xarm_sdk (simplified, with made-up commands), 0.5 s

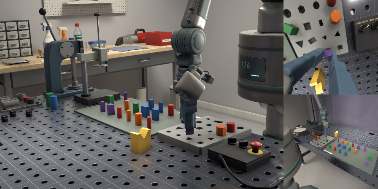R 578 204 75, 0 2 -100, 29 96 2, 20. Base. Camera 1147 1090 425, -41 -88 -24, -90 43 -4
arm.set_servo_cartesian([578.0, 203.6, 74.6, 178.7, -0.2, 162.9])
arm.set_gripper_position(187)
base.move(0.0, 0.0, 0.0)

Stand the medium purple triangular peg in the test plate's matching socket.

arm.set_servo_cartesian([577.3, 200.9, 69.5, 178.4, 0.0, 162.9])
arm.set_gripper_position(4)
base.move(0.3, -0.1, 0.0)
